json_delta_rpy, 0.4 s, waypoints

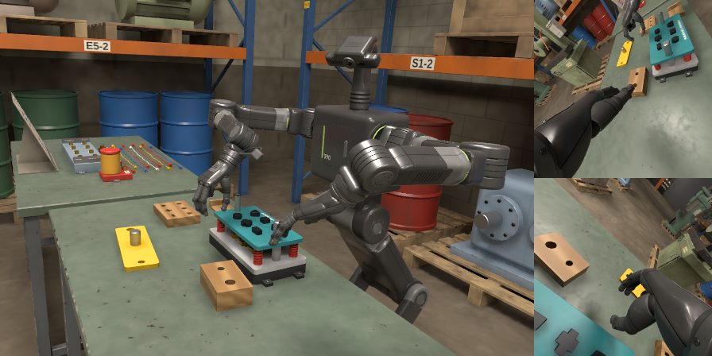R 485 -16 155, -1 0 -100, 99 12 -1, 48, tips 15 15 124, 23 78 125, 6 79 125, -10 40 66, -21 39 60. L 460 430 217, 0 0 -100, -50 87 0, 23, tips 69 -88 86, 31 -122 114, 6 -130 121, -20 -123 115, -44 -104 100. Base. Camera 964 1084 589, -49 -83 -27, -87 50 5

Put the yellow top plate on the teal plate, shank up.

{"right": {"position": {"x": 125.1, "y": -100.9, "z": -33.3}, "rotation": {"roll": 0.0, "pitch": -0.4, "yaw": -8.9}, "grip": 0.47, "thumb": {"thumb_x": 0.0, "thumb_y": 1.0, "thumb_z": 0.0}, "index": {"index_x": 0.0, "index_y": -0.6, "index_z": 0.0}, "middle": {"middle_x": 0.0, "middle_y": -0.6, "middle_z": 0.0}, "ring": {"ring_x": 0.0, "ring_y": -0.1, "ring_z": 0.0}, "little": {"little_x": 0.3, "little_y": -0.4, "little_z": -0.4}}, "left": {"position": {"x": 0.0, "y": 0.1, "z": -0.1}, "thumb": {"thumb_x": 0.2, "thumb_y": 0.2, "thumb_z": 0.1}, "index": {"index_x": 0.1, "index_y": 0.4, "index_z": 0.8}, "little": {"little_x": -0.2, "little_y": 0.5, "little_z": 0.1}}}
